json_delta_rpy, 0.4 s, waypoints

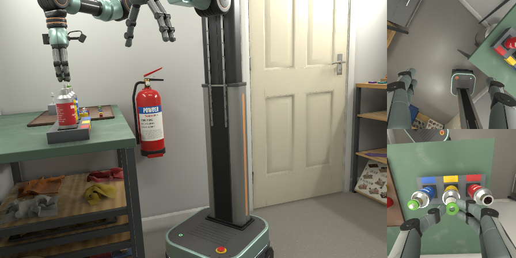R 637 -119 1051, -1 0 -100, 57 82 -1, 17, tips 0 -18 145, 12 16 147, -12 16 147. L 596 234 1134, 0 0 -100, 0 -100 0, 126, tips 0 75 145, 12 -74 147, -12 -74 147. Base. Camera 1184 843 1058, -76 -62 -20, -62 78 -6

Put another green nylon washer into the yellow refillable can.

{"right": {"position": {"x": 0.0, "y": -1.1, "z": -5.9}, "rotation": {"roll": 0.1, "pitch": -0.2, "yaw": 0.0}, "grip": 0.02, "thumb": {"thumb_x": 0.0, "thumb_y": 5.0, "thumb_z": -1.0}, "index": {"index_x": 0.0, "index_y": -4.8, "index_z": -1.6}, "middle": {"middle_x": 0.0, "middle_y": -3.6, "middle_z": -1.0}}, "left": {"position": {"x": -0.2, "y": -1.0, "z": 0.3}}, "base": {"forward": 0.2, "left": 0.1, "turn_left": 0.0}}
